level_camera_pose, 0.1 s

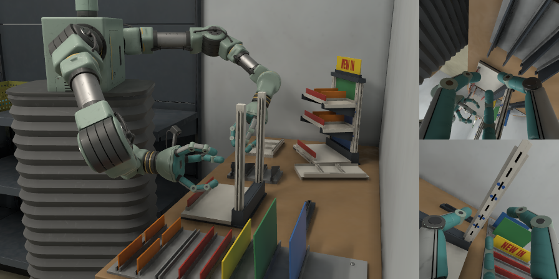R 13 338 1032, 96 -5 -27, -27 -1 -96, 73, tips 0 -44 146, 38 22 147, -39 22 146. L 108 378 1363, -40 81 -43, 72 56 40, 36, tips 0 26 147, 22 -13 147, -22 -13 147. Base. Camera 1260, 0 25 97, 100 0 0
R503585508596495473473499404073t500500500i500500500m500500500 L527594591460581457572556540036t500500500i500500500m500500500 B500500500

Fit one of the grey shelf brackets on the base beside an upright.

R503585508596495473473499404072m500499500 L526595592464587468584545529036
